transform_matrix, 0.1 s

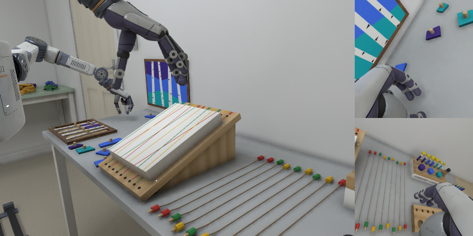R 489 -388 331, 0 0 -100, 100 0 0, 96, tips 15 -12 123, 21 106 124, 4 106 125, -13 107 122, -28 104 102. L 465 559 56, -4 1 -100, -99 14 4, 26, tips 15 -26 125, 24 -68 126, 6 -68 125, -10 -40 66, -21 -39 60. Base. Camera 423 -898 397, 21 94 -27, 97 -24 -5
right matrix: -0.001 1.000 -0.001 0.489 1.000 0.001 0.000 -0.388 0.000 -0.001 -1.000 0.331; gripper: 0.096; thumb: 0.015 -0.012 0.123; index: 0.021 0.106 0.124; middle: 0.004 0.106 0.125; ring: -0.013 0.107 0.122; little: -0.028 0.104 0.102
left matrix: -0.138 -0.990 -0.043 0.465 -0.990 0.137 0.013 0.559 -0.007 0.045 -0.999 0.056; gripper: 0.026; thumb: 0.015 -0.026 0.125; index: 0.024 -0.068 0.126; middle: 0.006 -0.068 0.125; ring: -0.010 -0.040 0.066; little: -0.021 -0.039 0.060
base: 0.000 0.000 0.000

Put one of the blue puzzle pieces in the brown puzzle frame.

right matrix: -0.001 1.000 0.000 0.489 1.000 0.001 0.000 -0.388 0.000 0.000 -1.000 0.331
left matrix: -0.168 -0.986 -0.024 0.508 -0.986 0.167 0.008 0.569 -0.003 0.025 -1.000 0.056; gripper: 0.027; thumb: 0.015 -0.027 0.125
